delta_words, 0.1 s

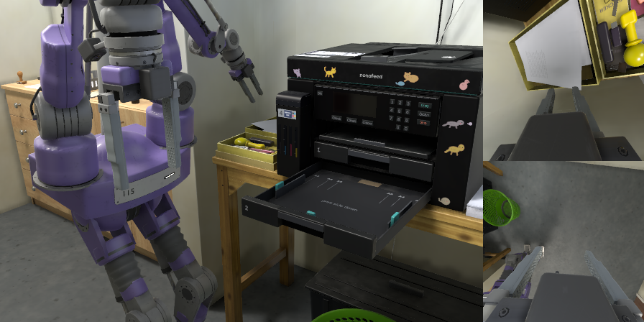R -130 210 557, 0 100 0, -62 0 -78, 80. L 40 338 1607, 41 86 32, -68 52 -52, 32. Camera 1251, -1 34 94, 100 4 0

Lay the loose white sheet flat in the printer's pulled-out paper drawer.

R left 1 down 20 away 2 L left 1 down 18 away 2
